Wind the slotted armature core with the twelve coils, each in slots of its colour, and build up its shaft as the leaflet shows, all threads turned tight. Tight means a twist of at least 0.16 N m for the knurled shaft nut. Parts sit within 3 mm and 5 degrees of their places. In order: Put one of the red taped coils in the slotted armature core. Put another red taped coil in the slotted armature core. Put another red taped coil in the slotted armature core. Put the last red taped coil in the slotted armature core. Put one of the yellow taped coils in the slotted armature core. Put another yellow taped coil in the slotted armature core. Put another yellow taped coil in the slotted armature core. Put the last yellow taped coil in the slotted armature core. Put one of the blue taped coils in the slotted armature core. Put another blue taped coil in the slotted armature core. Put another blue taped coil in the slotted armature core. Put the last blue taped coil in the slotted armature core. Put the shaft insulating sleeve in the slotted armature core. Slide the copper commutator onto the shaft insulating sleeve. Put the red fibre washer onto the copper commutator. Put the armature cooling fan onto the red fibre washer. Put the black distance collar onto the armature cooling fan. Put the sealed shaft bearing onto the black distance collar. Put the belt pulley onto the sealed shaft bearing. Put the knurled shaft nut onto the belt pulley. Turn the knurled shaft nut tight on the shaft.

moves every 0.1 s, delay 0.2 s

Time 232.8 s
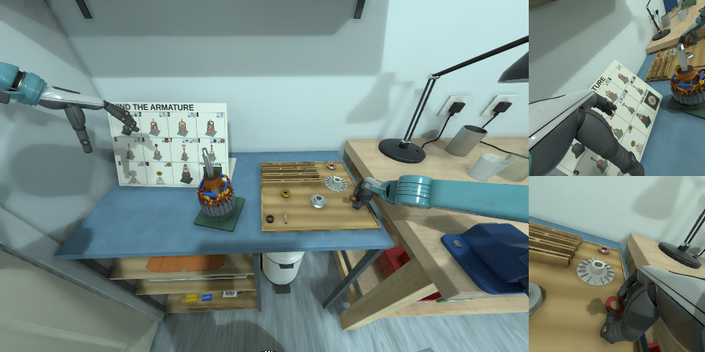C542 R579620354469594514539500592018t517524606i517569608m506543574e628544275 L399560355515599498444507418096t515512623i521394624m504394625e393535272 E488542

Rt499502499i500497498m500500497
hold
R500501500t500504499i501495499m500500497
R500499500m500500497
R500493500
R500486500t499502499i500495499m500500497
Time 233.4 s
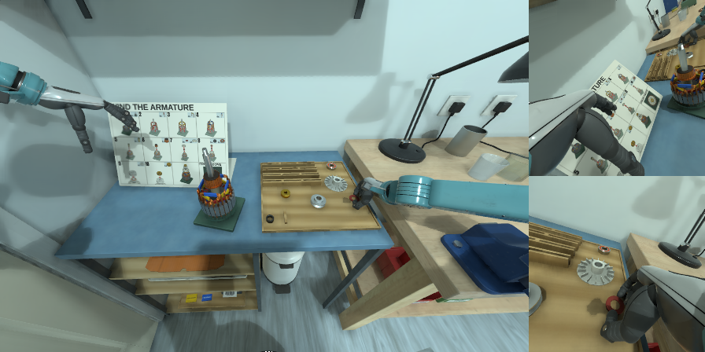C542 R579620354469594513539500592017t517524606i517568608m506544571e628544275 L399560355515599498443507418096t515512623i521394624m504394625e393535272 E488542

R500478500i500496498m500500497
R500475500
R500478500
R500485500m500500501
R500492500
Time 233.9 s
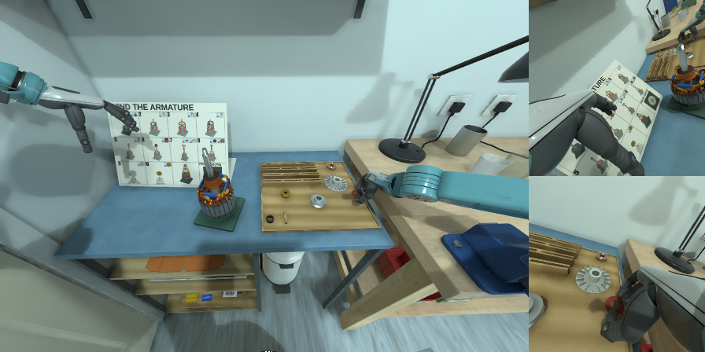C542 R579612354469594514539500592017t517524607i517568608m506544567e629543272 L399560355515599498443507418096t515512623i521394624m504394625e393535272 E488542

hold
hold
hold
R498497500
R495492500
R486486499500499500500
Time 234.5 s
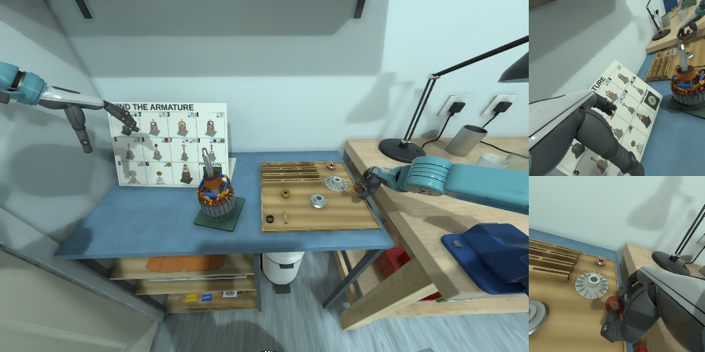C542 R579608354469594514539500592017t517524607i517568608m506544568e630543271 L399560354515599498444507418096t515512623i521394624m504394625e393535272 E488542

R477481498500498500500
R465477496500497500500
R455474495500497500500
R449473495500497500500e484483530
R447474495499497500500
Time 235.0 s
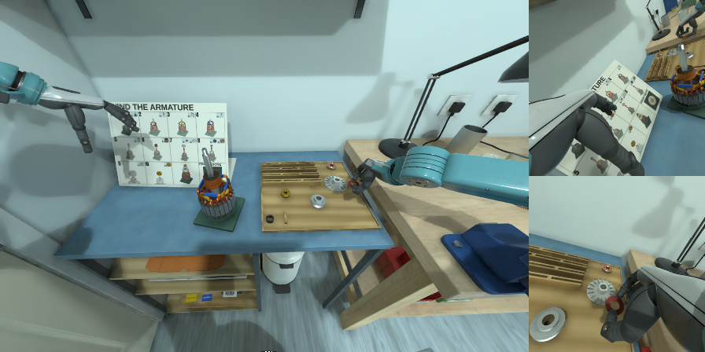C542 R569600353468594513537500593017t517524607i517568608m506544568e628541274 L399560355515599498444506418096t515512623i521394624m504394625e393535272 E488542

R447474495500496500500
R447474494500496500500
R447473494500496500500
R447473494500496500500m500500499e464476530
R447474495500496501500t500503498i501495498e461476526
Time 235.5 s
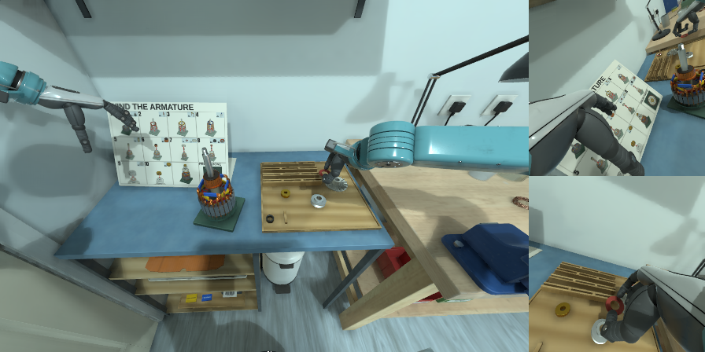C542 R542586349468594511531499595017t517524607i517568608m506544568e616532291 L399559354515599498443506418096t515512623i521394624m504394625e393535272 E488542

R447474495500496501500m500501498e459478524
R447475494500496500500m500501498e457479521
R446473494500497500500e454479518
R447473494500497500500m500500499e453480514
R447474495500496500500e452481510
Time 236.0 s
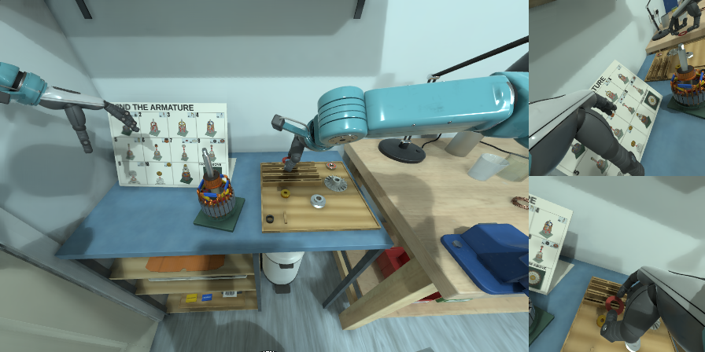C542 R513572346467594509524500597017t518524607i517568608m506544566e595520305 L399560355515599498443506418096t515512623i521394624m504394625e393535272 E488542

R447473494501496501500
R447474494500496501500
R448475494500497500500
R451478495501497500500
R458486495501497501500e462491496
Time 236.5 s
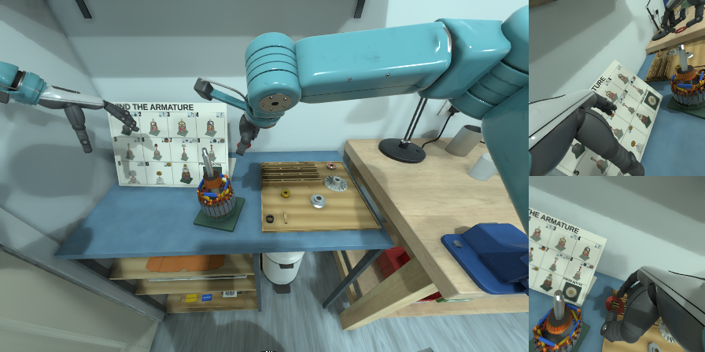C542 R485558343466594506518500598017t518524607i517568608m506544565e570511310 L399560354515599498444506418096t515512623i521394624m504394625e393535272 E488542

R467496496500497501500e470497497
R479506498
R488514499t499502499
R496513500i501496499
R499509500t499501499m500500501
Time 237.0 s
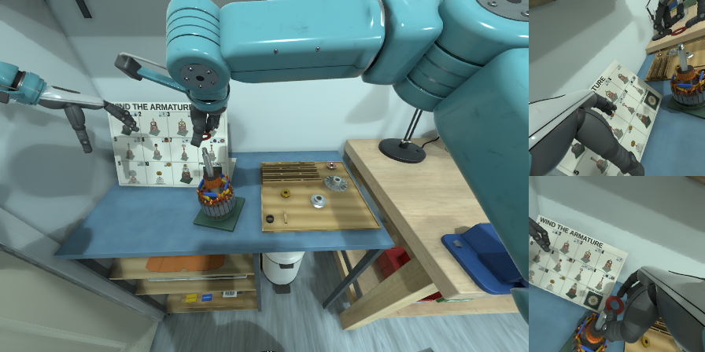C542 R465552340466594505513500599017t518524607i517568608m506544565e551508309 L399560354515599498443506418096t515512623i521394624m504394625e393535272 E488542

R500506500m500500502
R500504500
hold
hold
hold
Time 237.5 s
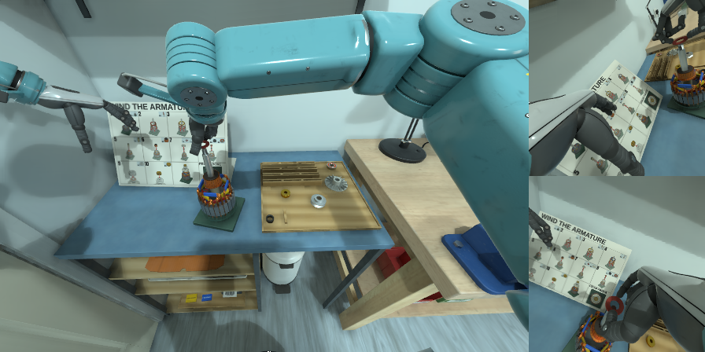C542 R464557340466594505513500599017t517524607i518568608m506544567e550510310 L399559354515599498444507418096t515512623i521394624m504394625e393535272 E488542

R501501501501500500500
R501503501
R501506500501500499500
R501508500501500499500
R500510500501500500500
R500510500
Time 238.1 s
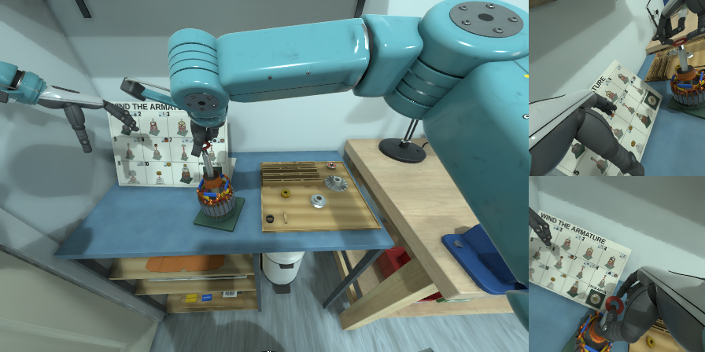C542 R464558340466594506513498599017t517524607i518568608m506544567e550511310 L399559354515599498444507418096t515512623i521394624m504394625e393535272 E488542

R500509500
R500507500
R500506500
R500505500
R500504500
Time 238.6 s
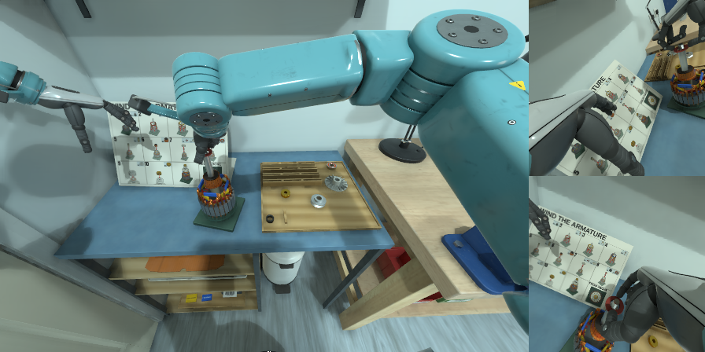C542 R464563340466594507513498599017t517524607i518568608m506544567e550513311 L399559354515599498444507418096t515512623i521394624m504394625e393535272 E488542

R500504500
R500504500
R500504500
R500503500
R500502500
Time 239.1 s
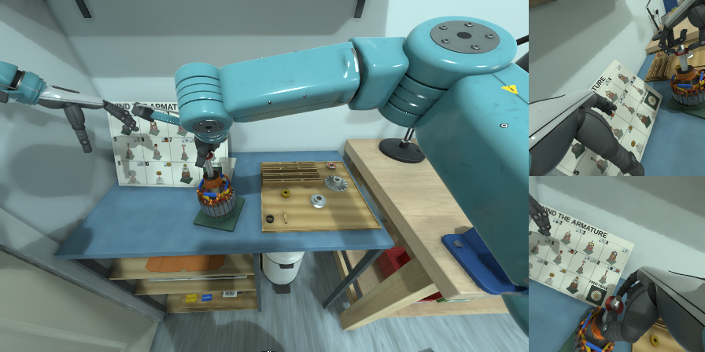C542 R464565340466594507513497599017t517524607i518568608m506544567e550514311 L399559354515599498444507418096t515512623i521394624m504394625e393535272 E488542

hold
hold
hold
R500503500e501497499
R500507500
R500512500
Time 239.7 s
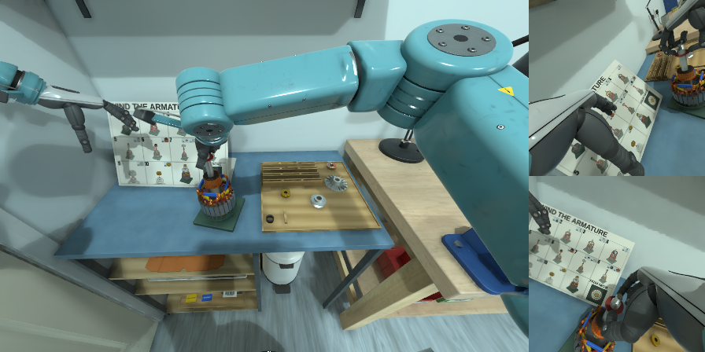C542 R464566340466594507513498599017t517524607i518568608m506544567e550515312 L399559354515599498444507418096t515512623i521394624m504394625e393535272 E488542

R500517500
R500519500
R500520499
R500518500
R500515500
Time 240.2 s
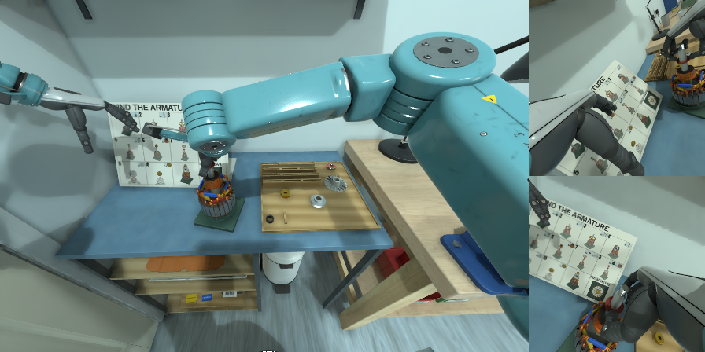C542 R464574341466594507513498599017t517524607i518568608m506544567e550518313 L399560355515599498444506418096t515512623i521394624m504394625e393535272 E488542

R500509500
R500505500
R500503500
hold
R500500500
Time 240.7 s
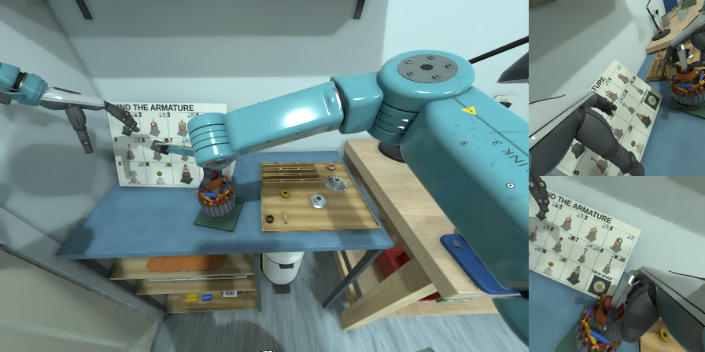C542 R464580341466594507513497599017t517524607i518567608m506544567e549522314 L399560355515599498443507418096t515512623i521394624m504394625e393535272 E488542

hold
Rt500501499i500498499m500500501
Rt500501500i500499500
Rt500499500i500501500m500500499
Rt500498500i500502500m500500499
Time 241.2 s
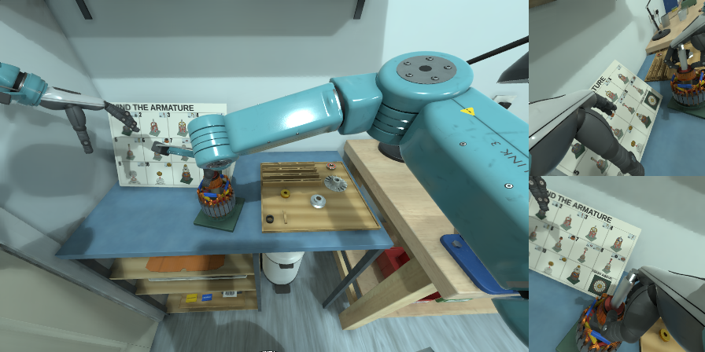C542 R464581341466594507513498599017t517524607i518567608m506544567e549522314 L399560355515599498444507418096t515512623i521394624m504394625e393535272 E488542

Rt500497500i500503500
Rt499496500i499506500m500499503
Rt499498500i499504499m500499505
Rm500500505
R500499500m500500504
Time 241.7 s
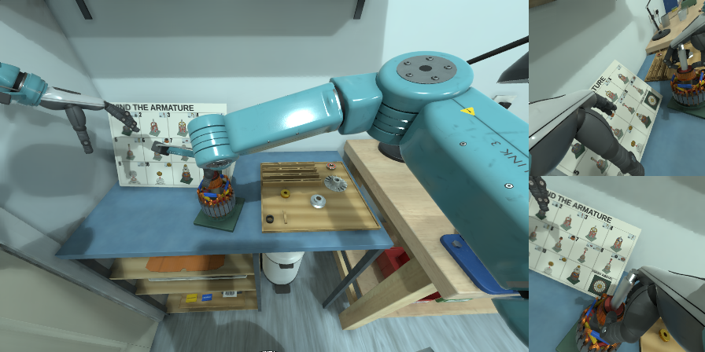C542 R464581341466594507513497599021t517521607i517571609m506544567e549522314 L399560355515599498444507418096t515512623i521394624m504394625e393535272 E488542

R501497500m500500503
R501494500
R503489499e503491498
R504485499e506487497
R504485500e505490498
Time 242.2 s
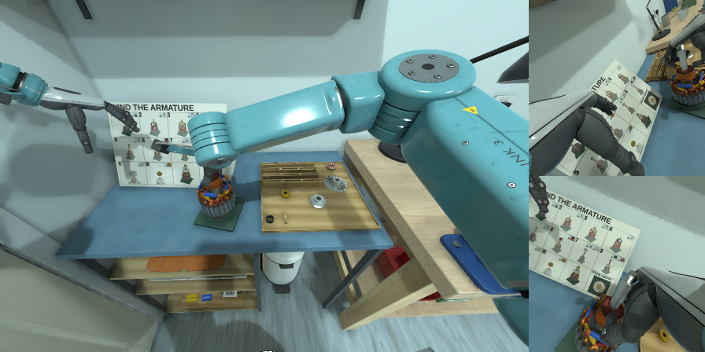C542 R464579341466594507513497599023t516520607i517573608m506543574e549521314 L399560355515599498443507418096t515512623i521394624m504394625e393535272 E488542

R503488500
R502494499
hold
R500500500
hold
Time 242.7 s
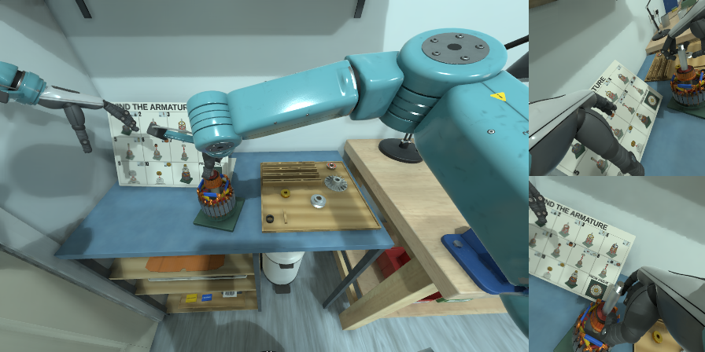C542 R466573340466594507513497599023t516520607i517573608m506544574e551517312 L399560354515599498444507418096t515512623i521394624m504394625e393535272 E488542

hold
Rt501498504i500504506m500500505
Rt502490513i500514515m499503521
Rt501479517i501525517m498525543
Rt499472512i503527509m498549544
Rt500477504i505517502m499558529
Rt499488500i504507499
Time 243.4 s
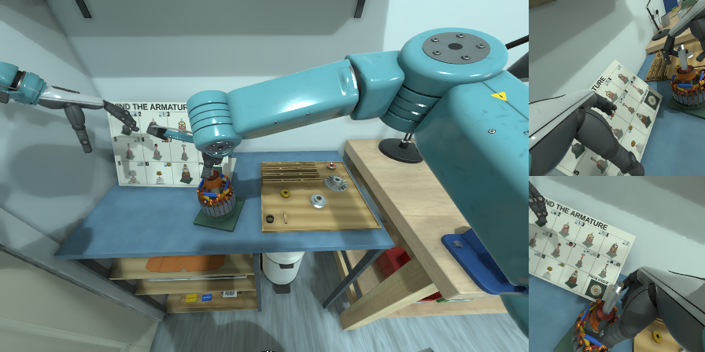C542 R466573340466594507513497599053t518506622i516594625m505553607e551517312 L399560354515599498443507418096t515512623i521394624m504394625e393535272 E488542

Rt498495499m500521501
hold
hold
R502498501t499506501i500498501m500497500
R505496502t500512501i500492501m500491500
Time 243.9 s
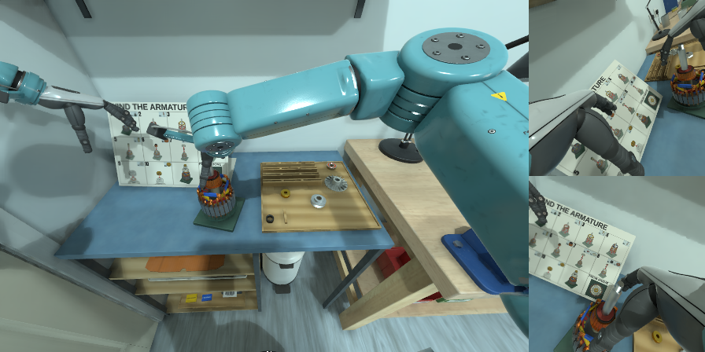C542 R466573340466594507513497599096t516488623i521606624m504606626e551517312 L399560354515599498443507418096t515512623i521394624m504394625e393535272 E488542

R511494504t500516501i500489501m500489500
R518493507t500513500i500487500m500489500
R528494511500498499500t500512500i500489500m500488500
R536498514500497498500t500513500i500488500m500488500
R544505515500495497500t500514500i500488500m500488500e542501497
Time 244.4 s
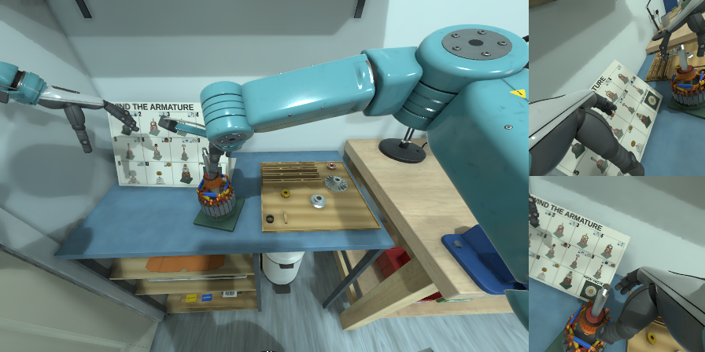C542 R472570342466594507513497599073t515505624i521592625m504594625e556516313 L399560354515599498444507418096t515512623i521394624m504394625e393535272 E488542

R549511516499494497500t500512500i500488500m500488500
R553516517499492496500t500503500i500489500m500488500
R555520517499491495500t500502500i500495500m500495500
R555521517499491495500t500502500i500496500m500495500e548512486
R555521517499491495500t500501500m500499500
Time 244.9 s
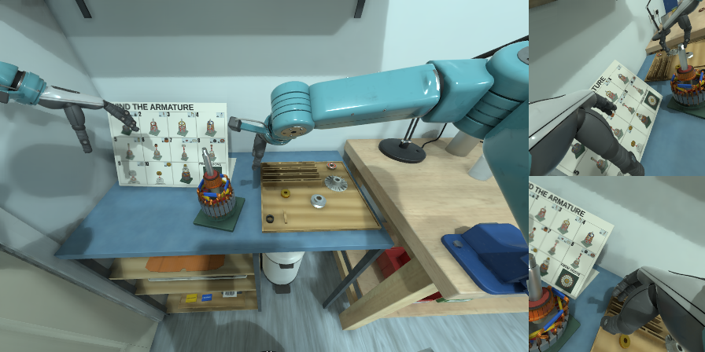C542 R497575351471596503502498600040t515519624i521574625m504575626e579519311 L399560354515599498444507418096t515512623i521394624m504394625e393535272 E488542

R555521517500491495500t500505499i500495499m500497499
R556522517500491495500t499500500i500499500m500499500
R556521517500491495500t500504499i500497499m500498499e531512481
R555521516500491494500t500499500i500501500m500499500e527510481
R555520516501491494500e523510482
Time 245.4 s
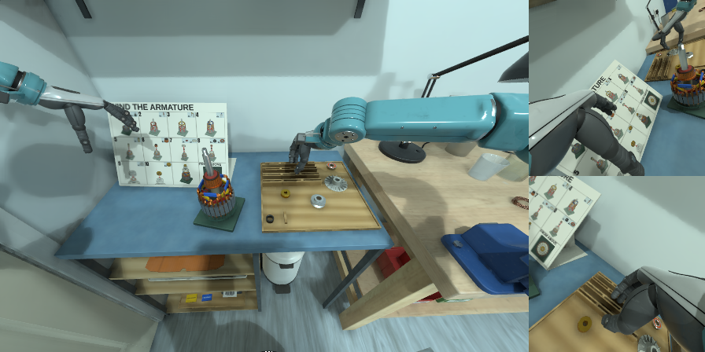C542 R527587360480598498485499599034t515522624i521571625m504572625e602527302 L399560354515599498444507418096t515512623i521394624m504394625e393535272 E488542

R555521517501491495500
R554522516501491495500m500501500
R551523515501492495500
R542521513501493496500
R532518510501495497500
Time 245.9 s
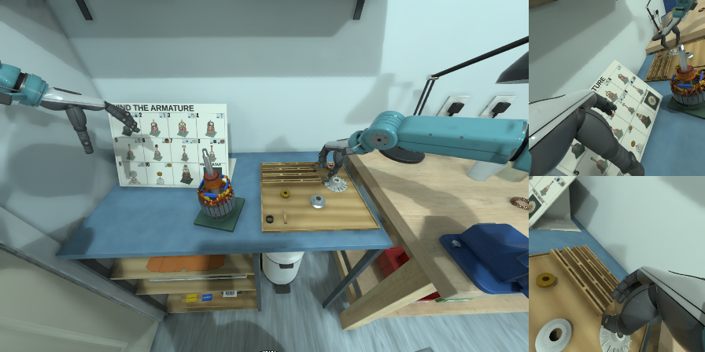C542 R556599369489599497469500595034t515522624i521571625m504572625e614534294 L399560355515599498444507418096t515512623i521394624m504394625e393535272 E488542

R519513506501497498500
R508509503501498499500
R503505501
R501503500
hold
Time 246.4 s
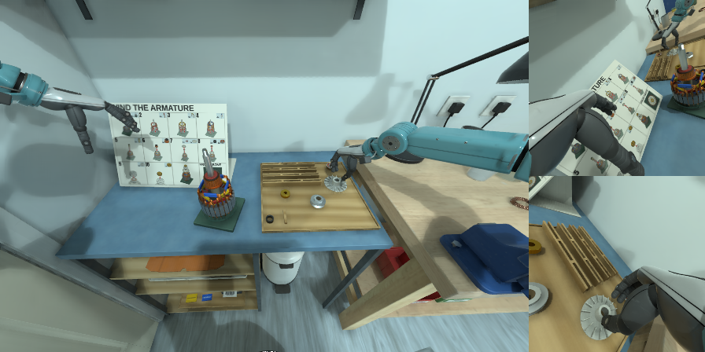C542 R568606373493600497462500592035t515522624i521571625m504572625e616538292 L399560355515599498444507418096t515512623i521394624m504394625e393535272 E488542

hold
hold
R499503500
R499507500
R499512500
R499515500t500502500i500499500m500498500
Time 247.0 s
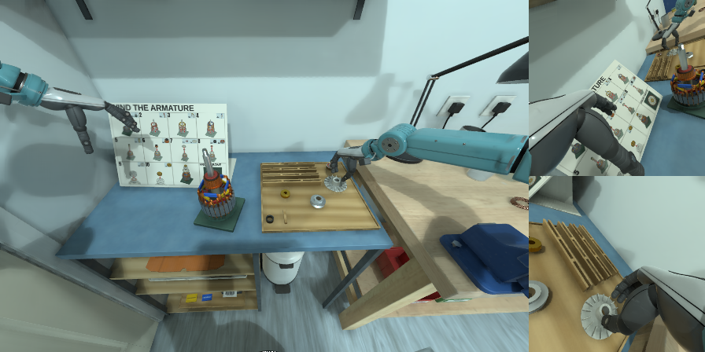C542 R568608373493600498462500592035t515522624i521571625m504572625e616539292 L399560355515599498444507418096t515512623i521394624m504394625e393535272 E488542

R499514500500500499500t500504500i500496500m500496500e496500505
R499510501m500496500
R499504501500500500500t500504500m500496500
Rt500503500i500497500m500496500
R501500500t500503500i500497500m500496500
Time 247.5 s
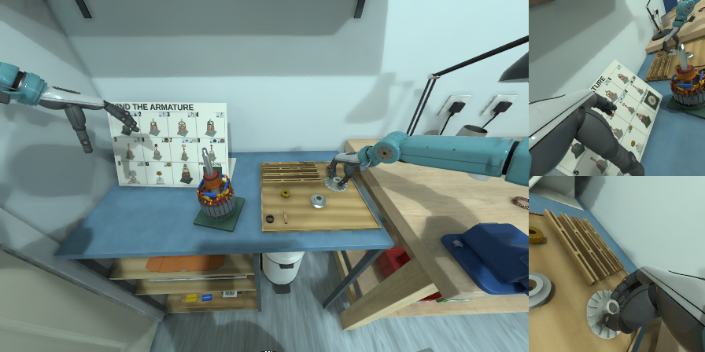C542 R567613373494600497462500592028t515525624i521568625m504568625e615539294 L399560354515599498443506418096t515512623i521394624m504394625e393535272 E488542

Rt500503500i500497500m500496500
R500501500t500499500i500496500m500498500
Rt500503500i500499500
R500499500t501511498i500495499m500498499
R500495500t502519495i500491497m500495498
R500487500t501519494i500490497
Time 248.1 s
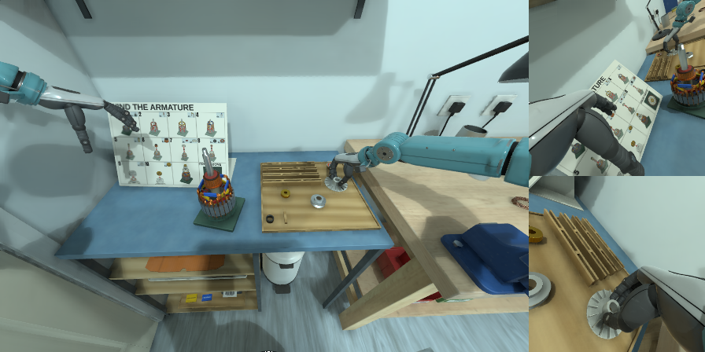C542 R568613373494600497462500592023t515527624i521564625m504565625e615539294 L399560355515599498444507418096t515512623i521394624m504394625e393535272 E488542

R500480500t501519494i499487496m500492497
R500475500
R500473500
R500477500
R500484500
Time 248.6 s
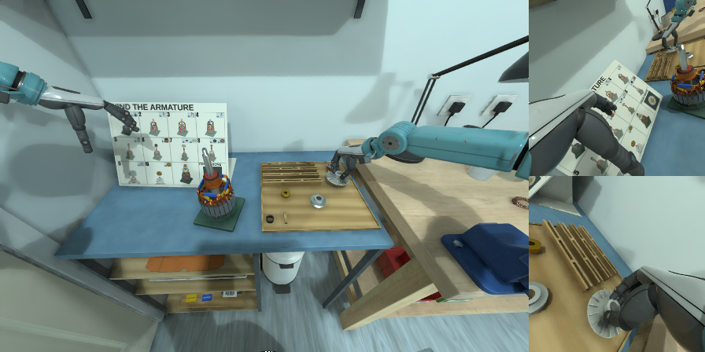C542 R568604373494600497462500592019t516530624i521564625m504564625e616537292 L399560355515599498443507418096t515512623i521394624m504394625e393535272 E488542

R500492500
hold
hold
hold
R498496499
R494492498
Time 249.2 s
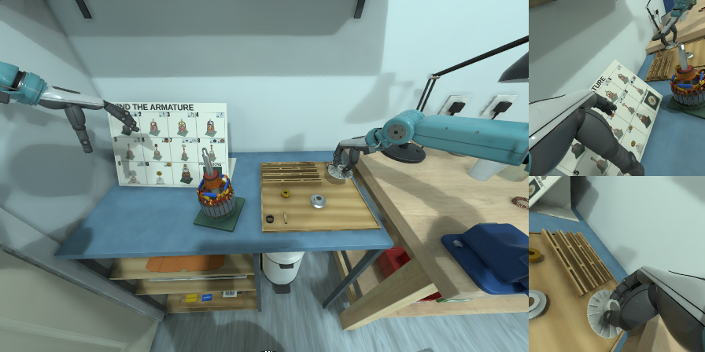C542 R568598373494600497462500592019t515530624i521564625m504564625e617535291 L399560355515599498443507418096t515512623i521394624m504394625e393535272 E488542

R486485496
R476480493
R464475489e492486507
R455473486e488481510
R450472485e484481512
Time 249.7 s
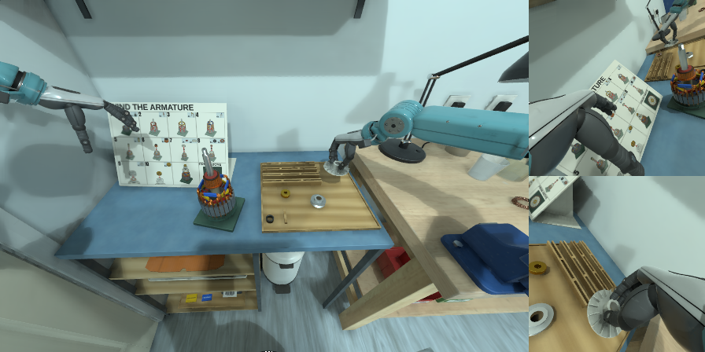C542 R560591370494600497462500592019t515530624i521564625m504564625e616533292 L399560355515599498444506418096t515512623i521394624m504394625e393535272 E488542

R447472484e479481515
R446473484e475479516
R447473484
R447473483
R447472483
